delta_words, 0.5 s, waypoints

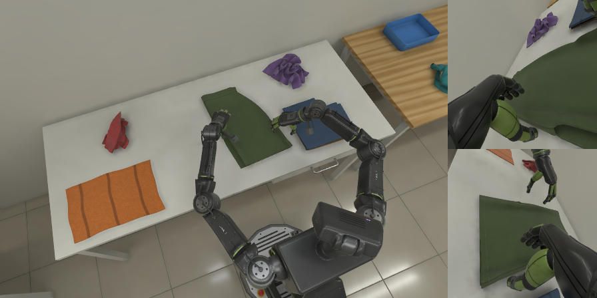R 264 1173 649, -4 100 -3, -98 -3 20, 73, tips 15 3 124, 21 91 126, 4 90 125, -13 92 122, -27 92 108. L -24 1179 694, -2 97 25, -37 23 -90, 73, tips 15 -2 124, 21 -90 126, 4 -91 125, -13 -91 121, -27 -93 108. Base. Camera 2066, -2 90 43, 100 2 0

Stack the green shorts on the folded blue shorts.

R left 59 down 11 away 89 tipnear 2 cw 34 tipleft 1 close 1t500500500i500500500m500500500r500499500l500500500 L right 1 down 7 near 8 tipnear 11 ccw 25 tipright 7 close 1t500500500i500500500m500500500r500501500l500500500 B500500500
